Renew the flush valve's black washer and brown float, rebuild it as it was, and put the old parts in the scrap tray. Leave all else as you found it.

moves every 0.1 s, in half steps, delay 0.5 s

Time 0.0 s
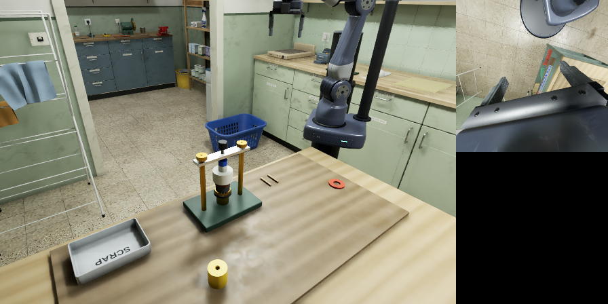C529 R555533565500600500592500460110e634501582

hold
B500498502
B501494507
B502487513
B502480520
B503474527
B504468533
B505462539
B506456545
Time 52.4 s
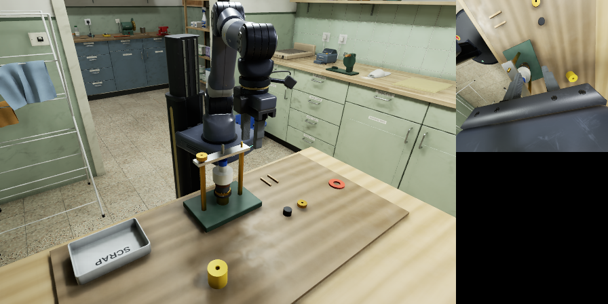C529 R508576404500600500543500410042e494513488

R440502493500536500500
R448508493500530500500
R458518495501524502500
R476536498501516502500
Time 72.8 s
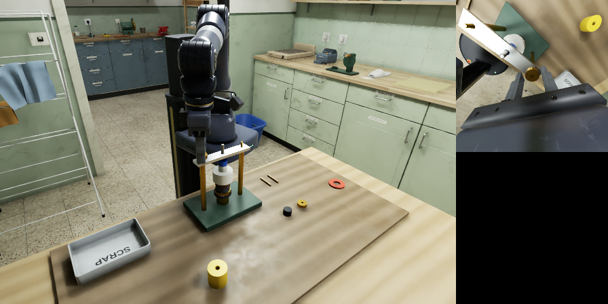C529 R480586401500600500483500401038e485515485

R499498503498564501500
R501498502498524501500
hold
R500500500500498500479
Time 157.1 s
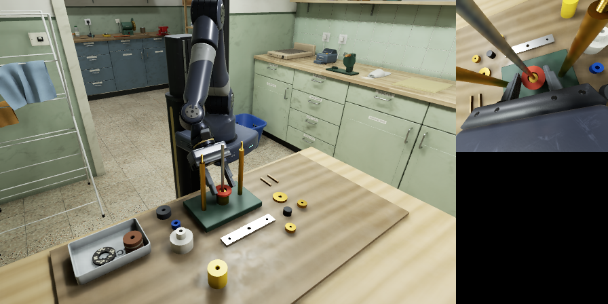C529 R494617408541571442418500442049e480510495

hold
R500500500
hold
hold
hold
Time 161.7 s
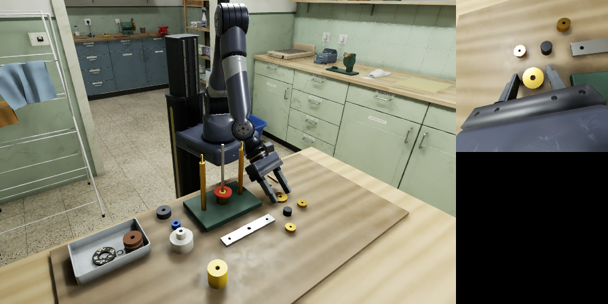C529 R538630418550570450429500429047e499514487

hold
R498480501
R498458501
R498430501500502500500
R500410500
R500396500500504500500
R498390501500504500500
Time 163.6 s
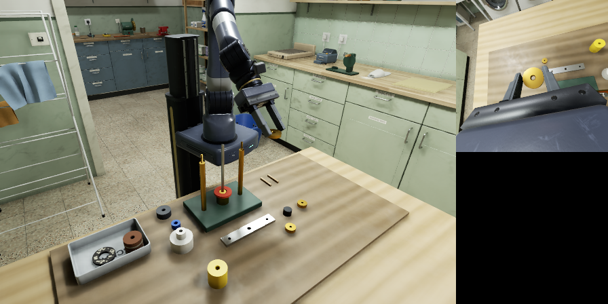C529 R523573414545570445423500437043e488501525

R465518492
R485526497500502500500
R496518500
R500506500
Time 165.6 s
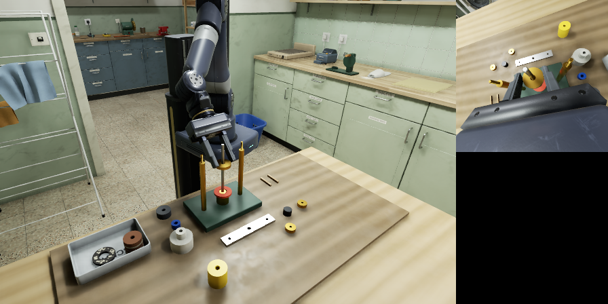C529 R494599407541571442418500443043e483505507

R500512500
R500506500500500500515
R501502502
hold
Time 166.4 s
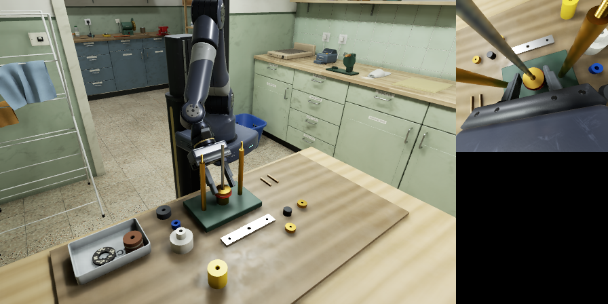C529 R494616408541571442418500443057e481510495

R481496527
R467492540
R455490542500500500496
R447492528
R444494507
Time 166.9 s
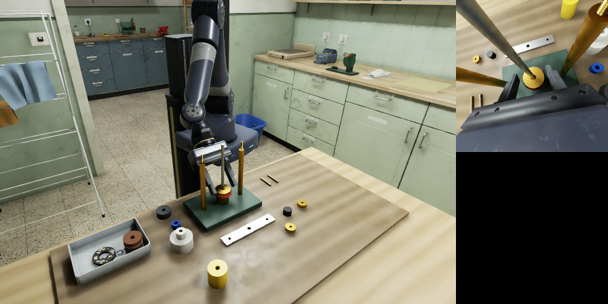C529 R494616409541571442418500443058e480509496

R435494480
R429496460
R423498450
R422496448
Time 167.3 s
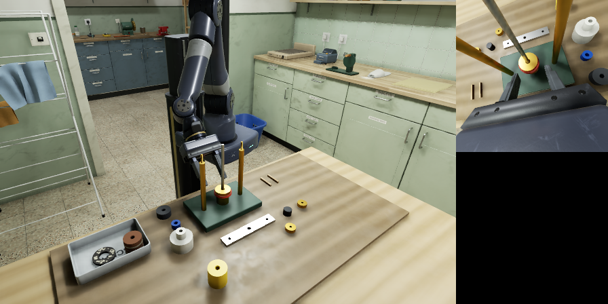C529 R485614416541571442418500443054e477507502

R428496451
R437500458
R454510469
R470520480
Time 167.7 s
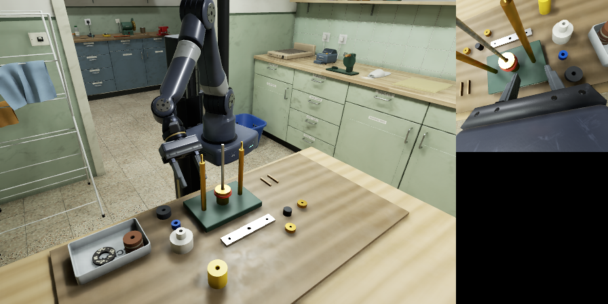C529 R469613409541571442418500442054e470511496

R485526490
R496526498
R500516500
hold
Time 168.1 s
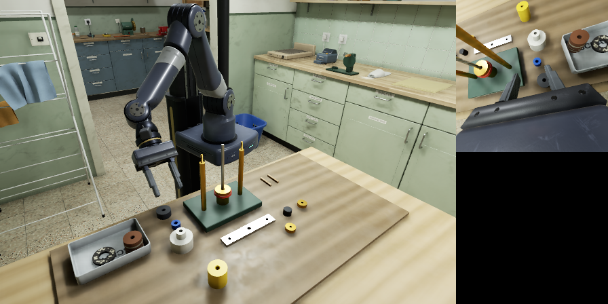C529 R455614400541571442418501442054e463516489

R501500502
hold
hold
hold
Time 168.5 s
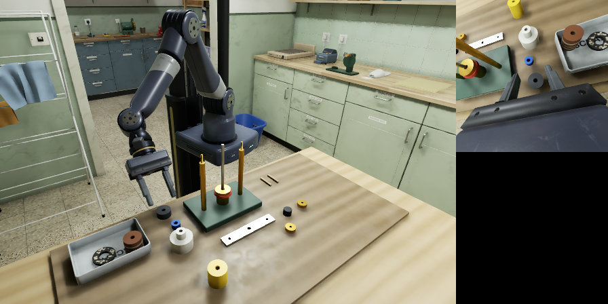C529 R453619399541571442418500443054e460519486

R501510502
R501524502
R501536502
R501540502
R501534502
R500522500
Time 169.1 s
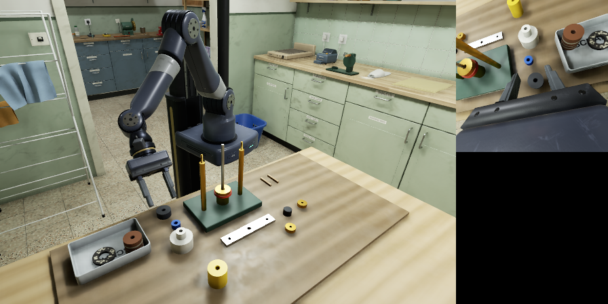C529 R453619399541571442418500443054e460520486

R500510500
hold
hold
R501498502500500500477
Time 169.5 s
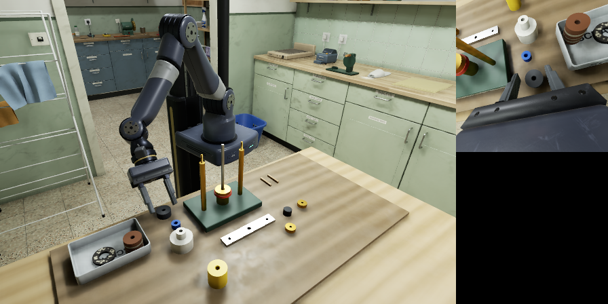C529 R453627399541571442418500443054e458523482

hold
hold
hold
hold
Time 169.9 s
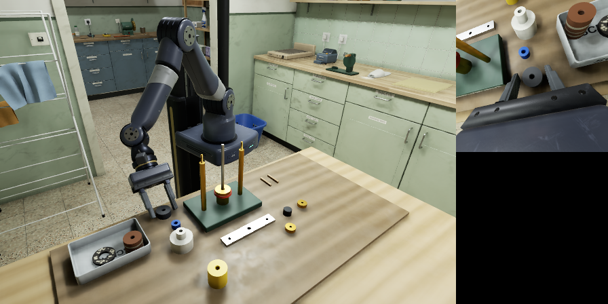C529 R453629399541571442418500443054e458524481

hold
R503484501
R505464501
R514440504
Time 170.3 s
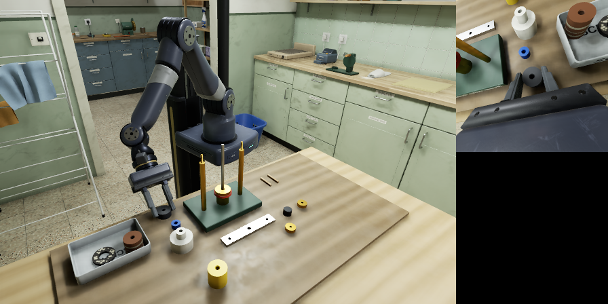C529 R453629399541571442418500443039e458524481

R523422508
R531412510
R536408510
R537406509
R537408509
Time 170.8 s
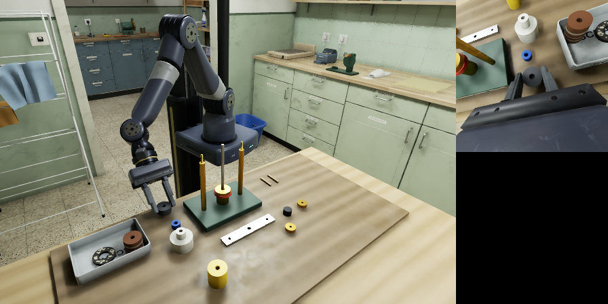C529 R455622399541571442418500443039e460520485

R537408509
R540410509
R547414510
R553418511
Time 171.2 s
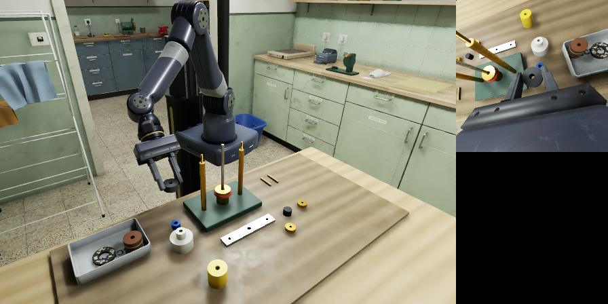C529 R462602401541571442418500443039e469511496

R559430514
R565448516
R564472514
R561490513
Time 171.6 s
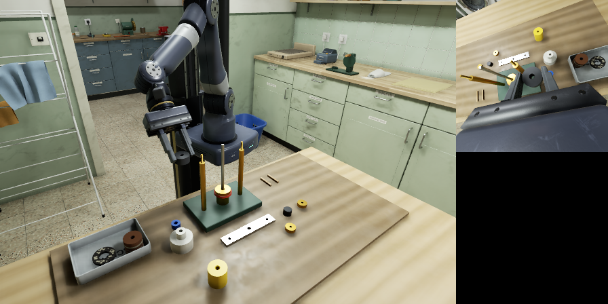C529 R471583403541571442418500443039e477505507

R554504513
R543512510
R525518507
R511522503
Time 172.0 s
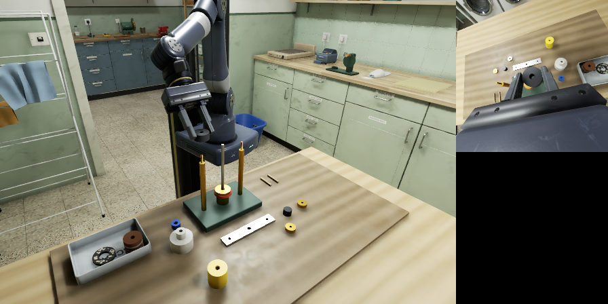C529 R484572406541571442418500443039e483503517

R504514502
hold
R500498500
hold
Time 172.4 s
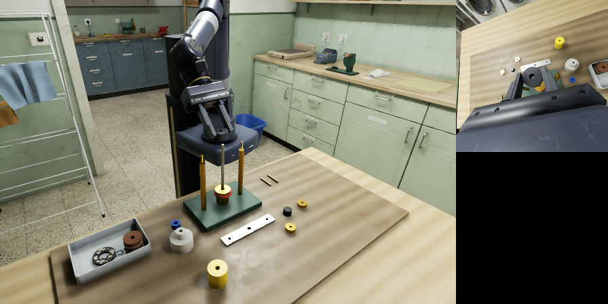C529 R494574408541571442418500443039e485502519

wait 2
R498506501
R498514501
R500516500
R501514502
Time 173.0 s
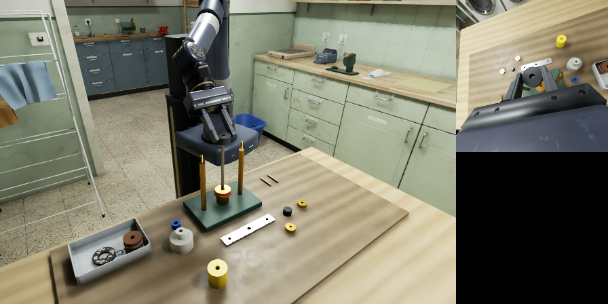C529 R494576408541571442418500443039e485502518

R501508502
hold
R500500500
hold
hold
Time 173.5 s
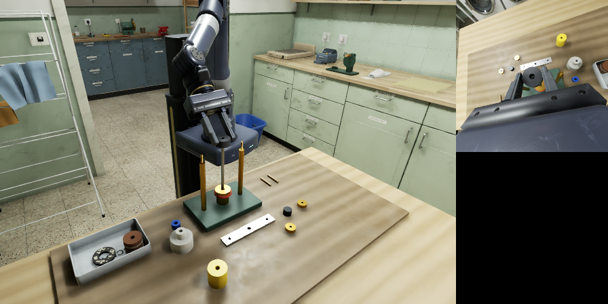C529 R494579408541571442418500442039e484502517

hold
R500514500
R500532500
R501554502
R501572502
R500584500
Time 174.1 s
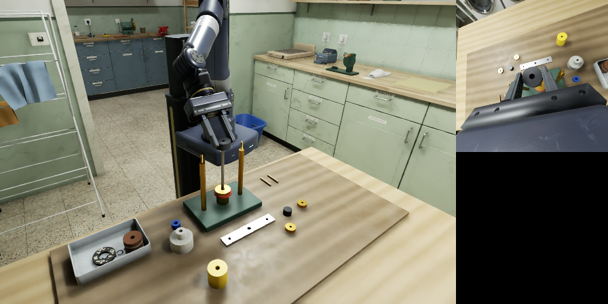C529 R494580408541571442418500443039e484502517

R500584500
R501580502
R501566502
R499548503
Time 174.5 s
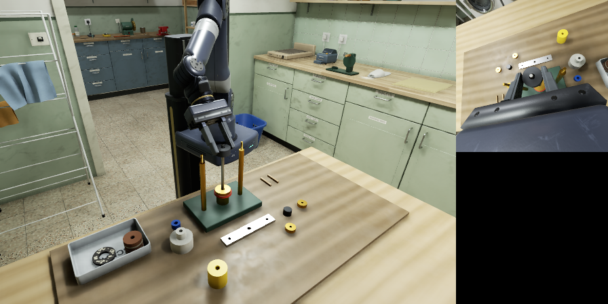C529 R494589408541571442418500443039e483504511

R499530503
R500516500
R500508500500500500515
hold
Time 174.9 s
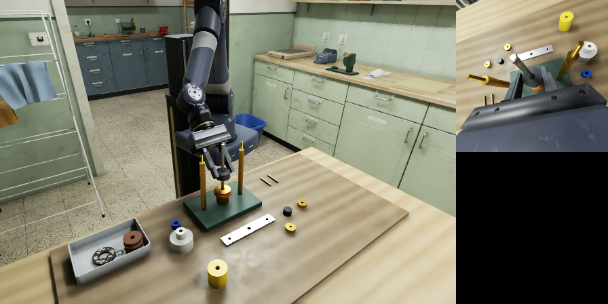C529 R494607408541571442418500443039e482507501

hold
hold
hold
hold
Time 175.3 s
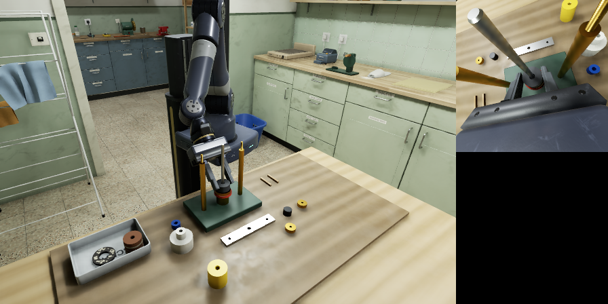C529 R494613408541571442418500443039e481509497

R490498515
R479494531
R464490542500498500500
R451490542500496500500
R441490522500494500500
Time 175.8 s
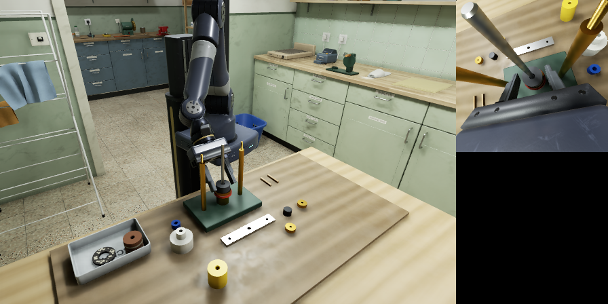C529 R494613408541571442418500443054e481509497

R437490495500488500500
R430488467500484500500
R424488449500480500500
R430490434500480500500
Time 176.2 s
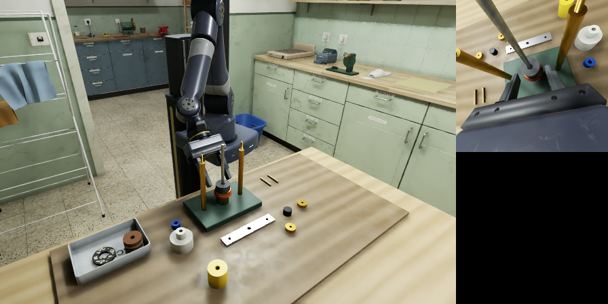C529 R488612414541571442419500442054e478507503

R444490426500482500500
R472490419501486502500
R498492413498490501500
R529496410498492501500
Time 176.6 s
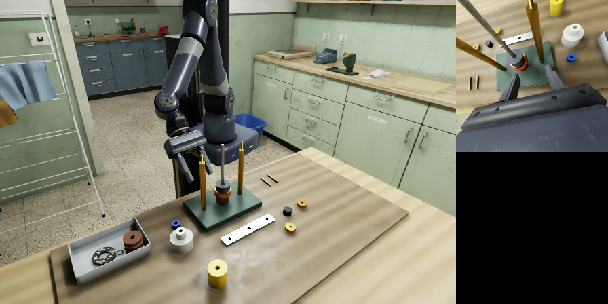C529 R474609412547570447425500434054e470510497

R548498407
R561498409
R562498411
R563498413
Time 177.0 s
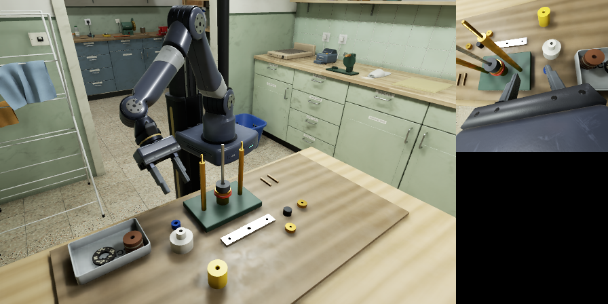C529 R464607395553571454434500425054e464520484

R563496413
R562496416
R559500422
R546508439
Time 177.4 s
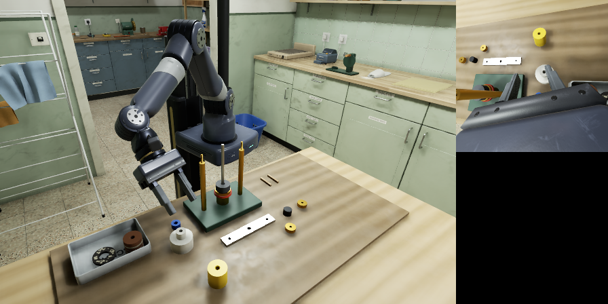C529 R474607375554571455436500423054e468529471

R531516457
R517524477
R505526493
R500516500
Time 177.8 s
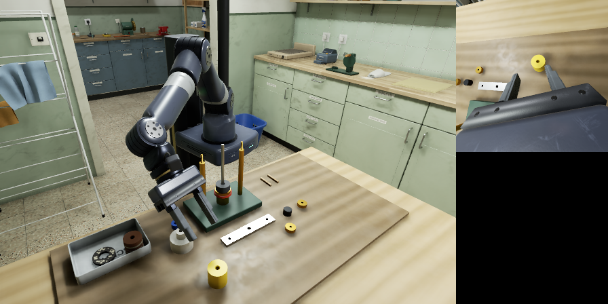C529 R487607356554571455436500423054e473541460

R501506502
hold
hold
hold
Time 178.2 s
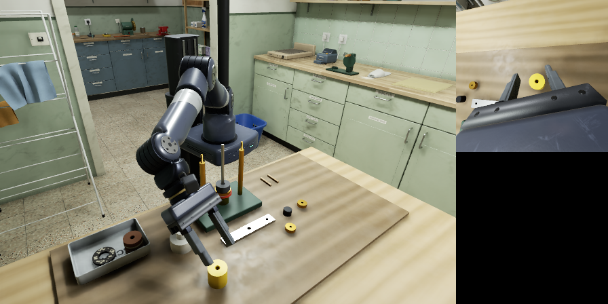C529 R493612348554571455436500423054e475548455

hold
R499498503
hold
hold
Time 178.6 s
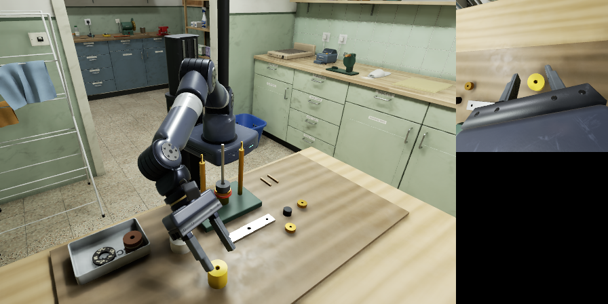C529 R493613347554571454436500423054e475549455

R499512505
R497532506
R496550505
R498558504
R499550503
R499530503
R499512503
hold
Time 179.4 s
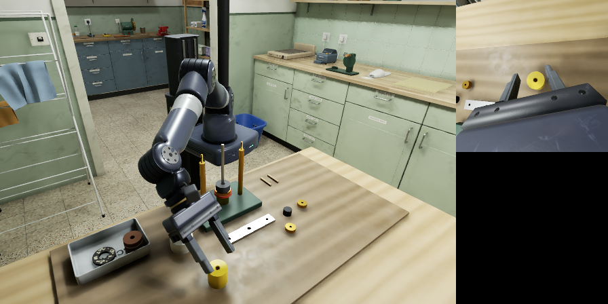C529 R493618348554571455436500423054e475550454

hold
R501498502500500500481
hold
hold
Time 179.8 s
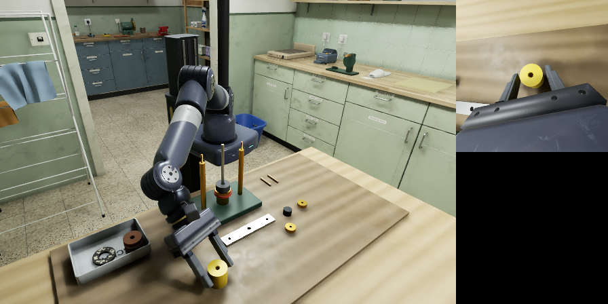C529 R493628348554571455436500423054e474554452

hold
hold
hold
hold
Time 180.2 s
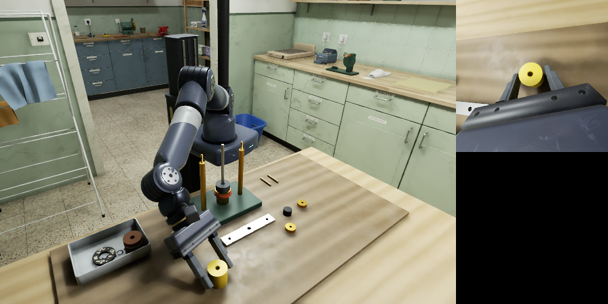C529 R493628348554571455436500423044e474554452

hold
R499480503
R500458507
R500436523500504500500
R501420541500506500500
R502408552500506500500
R502406555500506500500
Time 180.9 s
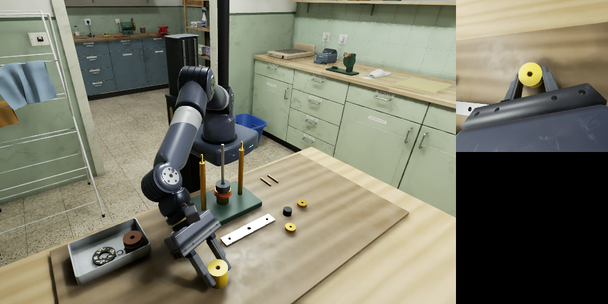C529 R493627348554571455436500423039e474553452

R502406555500506500500
R502406555500506500500
R502406559500508500500
R502410563502508499500
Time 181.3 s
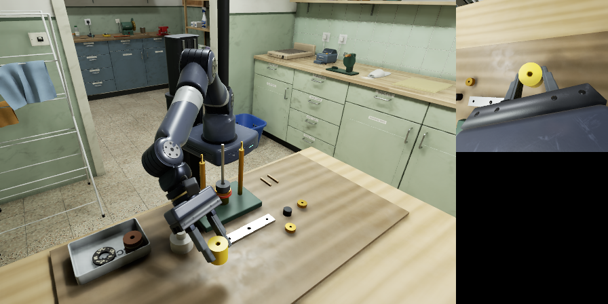C529 R493610356553570452433500426039e476538461

R501416569502508499500
R501424573501508502500
R502438584500510500500
R503456593500510500500
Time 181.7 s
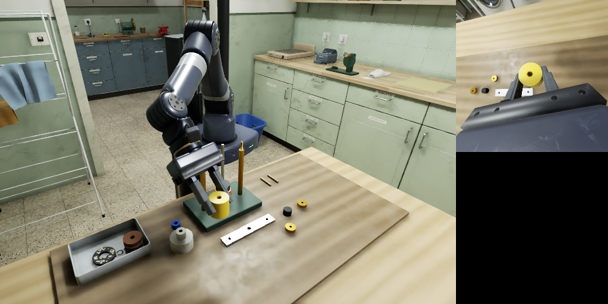C529 R493590368550570449429499430039e478522477

R503474597500512500500
R502492591501510502500
R503504577502508499500
R502510559502506499500
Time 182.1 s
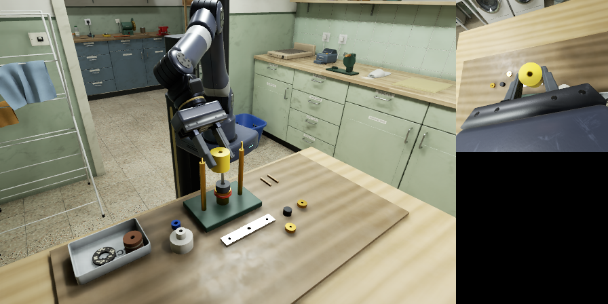C529 R494573384546570446424500435039e481509496

R501520534
R500524516
R500518504
hold
